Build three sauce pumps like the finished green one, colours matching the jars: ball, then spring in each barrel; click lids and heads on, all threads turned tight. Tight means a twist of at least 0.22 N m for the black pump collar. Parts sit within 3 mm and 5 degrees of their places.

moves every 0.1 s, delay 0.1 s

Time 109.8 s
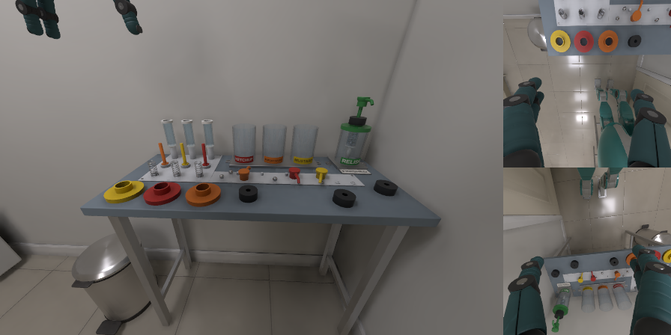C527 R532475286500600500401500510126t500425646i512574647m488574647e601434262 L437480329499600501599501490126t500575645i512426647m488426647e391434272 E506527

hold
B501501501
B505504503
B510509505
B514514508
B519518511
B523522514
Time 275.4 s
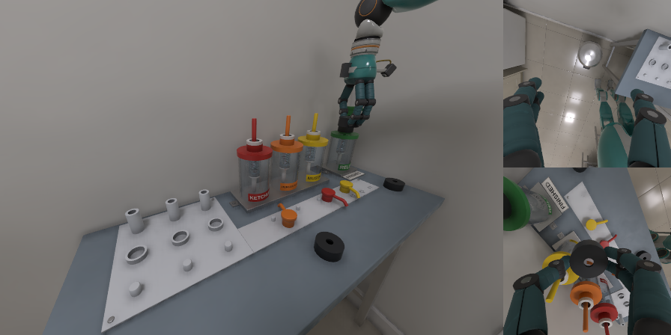C524 R566514373500600500502500400044t500470645i512532647m488532646e608444310 L380481243499600500571501571126t500575645i512426647m488426647e395435171 E455524

R468476532
R470484531e464504526
R478497523
R486506514
R495514506
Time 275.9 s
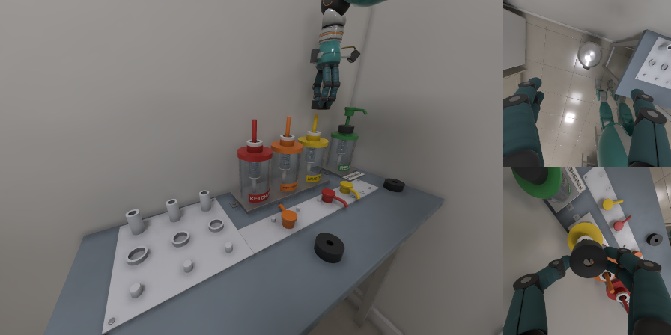C524 R551506388500600499502499400044t500470645i512531646m488531646e592448324 L380481243499600500571501571126t500575645i512426647m488426647e396435171 E455524

R499515502
R501512500501500500500
R500508500
R500504500t500528490i500476493m500476493
R500503500
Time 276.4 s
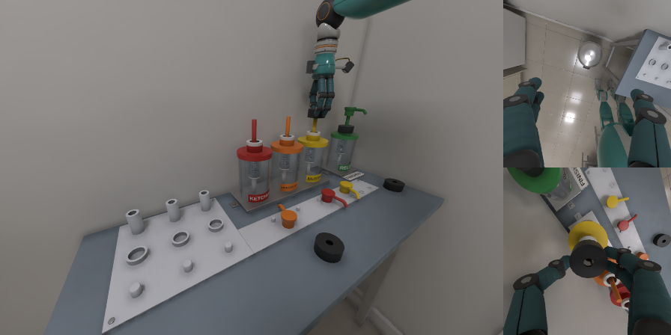C524 R550512389500600500502500400044t500470645i512531646m488531646e590449325 L380481243499600500571501571126t500575645i512426647m488426647e396435171 E455524

hold
hold
hold
R500501500499500500500
R499502500497500499500
R499504500496500499500
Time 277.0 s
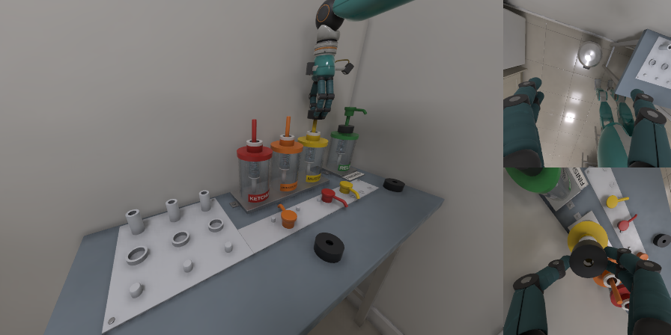C524 R550513389500600499502499400044t500470645i512531646m488531646e590450326 L380481243499600500571501571126t500575645i512426647m488426647e396435171 E455524

R499505500
R500505500
R500505500
R500506500
R500506500
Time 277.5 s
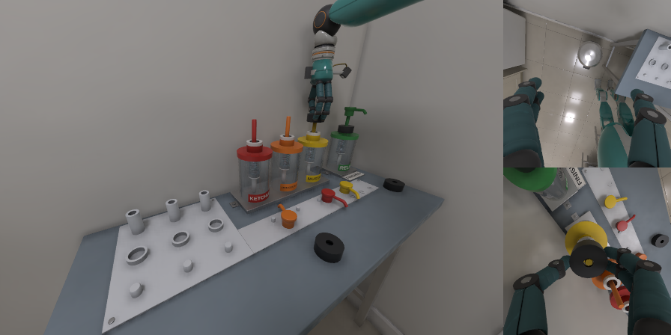C524 R550516389501600496502496400044t500470645i512531646m488531646e588451327 L380481243499600500571501571126t500575645i512426647m488426647e396435171 E455524

R500506500
R500506501
R500506501
R500505500
R500505500
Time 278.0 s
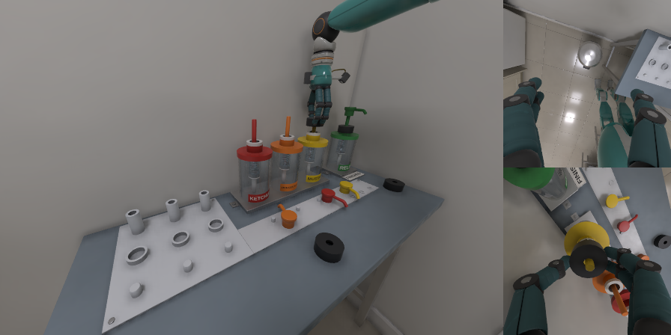C524 R550519389501600496502496400044t500470645i512531646m488531646e587452327 L380481243499600500571501571126t500575645i512426647m488426647e396435171 E455524

R500506500
R500506501
R500506501
R500506500
R500505500
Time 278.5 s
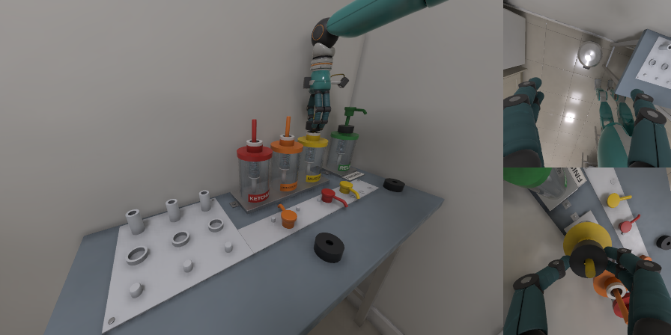C524 R550522389501600496502496400044t500470645i512531646m488531646e587453328 L380481243499600500571501571126t500575645i512426647m488426647e396435171 E455524

R500505500
R500506500
R500506500
R500506500
R500505500
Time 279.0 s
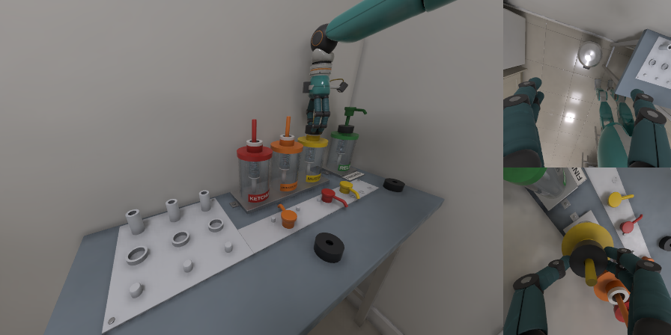C524 R550525389501600496502496400044t500470645i512531646m488531646e587454328 L380481243499600500571501571126t500575645i512426647m488426647e396435171 E455524

R500505500
R500505500
hold
hold
R500500501
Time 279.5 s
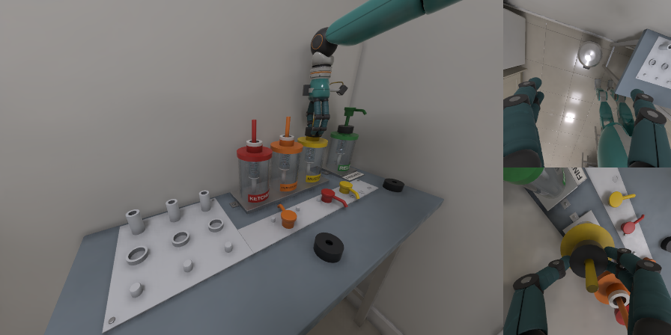C524 R550527389501600497502497400044t500470645i512532646m488532646e587454328 L380481243499600500571501571126t500575645i512426647m488426647e396435171 E455524

hold
hold
hold
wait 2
R500501501500523499500t500533487i500471491m500472491
R500501500500546498500t500536484i500469489m500469489
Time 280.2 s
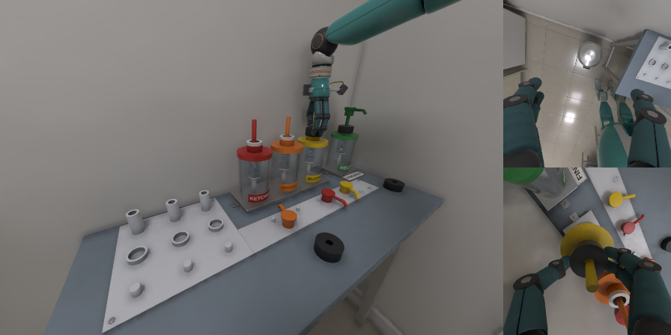C524 R550527389501600497502497400044t500470645i512532647m488532646e587454328 L380481243499600500571501571126t500575645i512426647m488426647e396435171 E455524

R500501500500555498500i500468489m500468489
R501501500500557498500t500537484
R501501500501557498500
R500501500501557498500e499496500
R500501500501556498500
